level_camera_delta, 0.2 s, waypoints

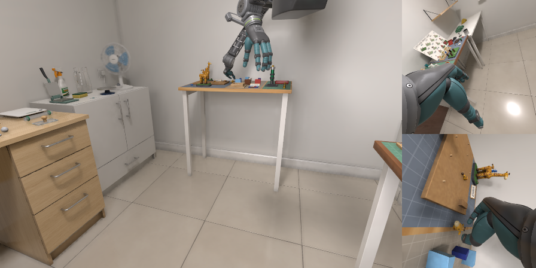R 255 198 1876, 59 71 39, -55 1 83, 17, tips 15 24 124, 15 69 125, 6 43 74, -10 40 66. L 183 45 820, -7 100 4, -26 -6 96, 96, tips 15 12 123, 21 -106 124, 4 -106 125, -13 -107 122. Base. Camera 1063, -1 34 94, 100 3 0

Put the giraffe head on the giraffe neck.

R500518500500500501500t500500500i500500500m500500500r500500500 L500500500 B500500500
